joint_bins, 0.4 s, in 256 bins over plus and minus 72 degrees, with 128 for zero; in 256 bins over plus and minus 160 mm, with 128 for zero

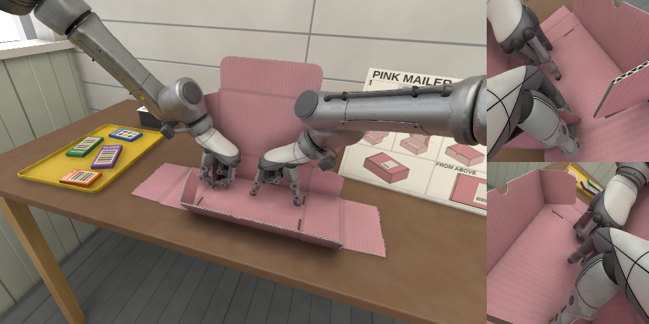R joints 56 45 -76 89 99 -42 -50, 609 -124 16, 1 1 -100, 1 100 1, 64, tips 9 -6 134, 17 100 137, 7 48 68, -11 46 61. L joints 80 29 -123 72 -26 17 107, 604 17 6, -2 11 -99, -18 98 11, 0, tips 16 -30 120, 22 -45 118, 7 -48 68, -11 -47 60. Torso joints 801. Base. Camera 122 -235 411, 79 31 -52, 38 -92 3

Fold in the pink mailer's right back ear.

128 128 128 127 128 128 127 122 128 128 128 128 128 128 128 128 128 128 128 128 119 130 137 125 128 129 119 0 128 128 128 128 129 127 128 128 128 128 128 128 128 128 128 128
